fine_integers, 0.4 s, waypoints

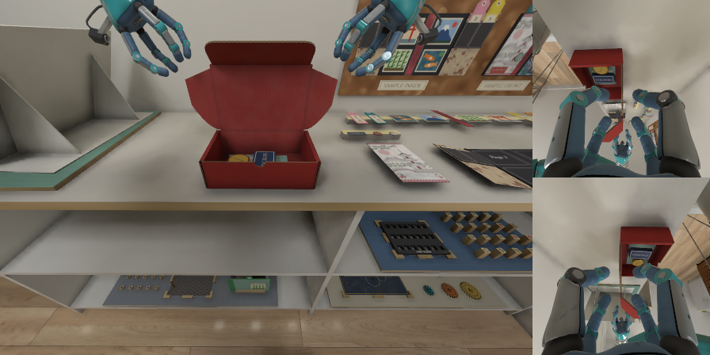R 588 -169 1022, 4 57 -82, -71 59 38, 47, tips 0 -30 123, 30 0 123, 0 30 123, -30 0 123. L 592 185 1020, 1 -57 -82, 73 56 -38, 46, tips 0 30 123, 30 0 123, 0 -30 123, -30 0 123. Base. Head 0 38. Camera 164 0 1057, 79 0 -62, 0 -100 0
58794,-16934,102177,-10508,25558,7835,4670,0,-2998,12283,3024,0,12326,0,3012,12298,-3033,0,12328,59197,18506,102028,11110,25498,-7886,4594,0,2977,12294,3003,0,12281,0,-2957,12312,-2988,0,12278,0,0,0,-14,6640

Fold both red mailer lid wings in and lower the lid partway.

59001,-15176,99768,-10505,25521,7789,3842,0,-2648,12233,2524,0,12226,0,2512,12198,-2533,0,12228,59270,16793,99706,11119,25435,-7827,3700,0,2577,12244,2553,0,12231,0,-2457,12212,-2538,0,12228,2,-2,3,-9,6639
